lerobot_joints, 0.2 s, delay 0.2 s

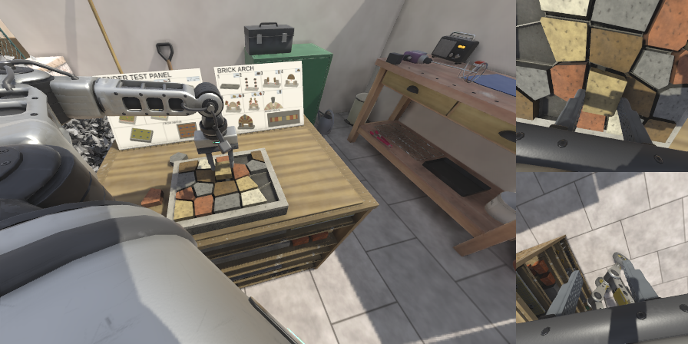R joints 93 86 -85 117 -86 97 -102, 345 -383 208, 0 0 -100, -72 -70 1, 58. L joints 87 84 -98 118 -96 80 84, 346 374 112, 0 1 -100, -77 64 0, 47. Torso joints 443. Base. Head 37 47. Camera 104 48 496, 54 41 -73, 60 -80 0
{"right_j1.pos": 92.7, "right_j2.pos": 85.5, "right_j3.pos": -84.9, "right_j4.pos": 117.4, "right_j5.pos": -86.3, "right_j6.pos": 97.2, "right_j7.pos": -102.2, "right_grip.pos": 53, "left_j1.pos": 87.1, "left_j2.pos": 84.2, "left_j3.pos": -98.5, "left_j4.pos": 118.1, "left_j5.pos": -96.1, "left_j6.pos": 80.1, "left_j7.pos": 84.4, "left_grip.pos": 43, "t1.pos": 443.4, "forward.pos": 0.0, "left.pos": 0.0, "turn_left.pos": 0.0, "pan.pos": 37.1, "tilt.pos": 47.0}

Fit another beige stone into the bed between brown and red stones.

{"right_j1.pos": 92.7, "right_j2.pos": 85.5, "right_j3.pos": -84.9, "right_j4.pos": 117.4, "right_j5.pos": -86.3, "right_j6.pos": 97.2, "right_j7.pos": -102.2, "right_grip.pos": 53, "left_j1.pos": 86.5, "left_j2.pos": 83.6, "left_j3.pos": -98.7, "left_j4.pos": 117.3, "left_j5.pos": -96.4, "left_j6.pos": 79.3, "left_j7.pos": 83.8, "left_grip.pos": 34, "t1.pos": 443.5, "forward.pos": 0.0, "left.pos": 0.0, "turn_left.pos": 0.0, "pan.pos": 37.1, "tilt.pos": 47.0}
